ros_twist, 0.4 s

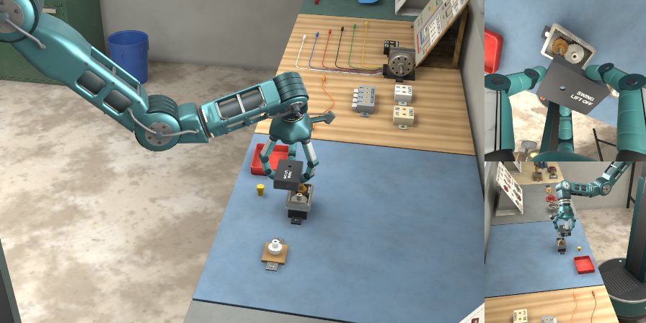R 598 78 114, 0 0 -100, -32 -95 0, 59, tips 0 -36 151, 34 19 151, -32 19 152. Camera 335 -1121 921, 11 83 -54, 99 -13 0

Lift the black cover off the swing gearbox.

twist: {linear: {x: -0.134, y: -0.040, z: -0.117}, angular: {x: 0.00, y: 0.00, z: 0.00}}
gripper: {position: 0.044}
thumb: {thumb_x: 0.000, thumb_y: 0.000, thumb_z: 0.000}
index: {index_x: 0.000, index_y: 0.000, index_z: 0.000}
middle: {middle_x: 0.000, middle_y: 0.000, middle_z: 0.000}
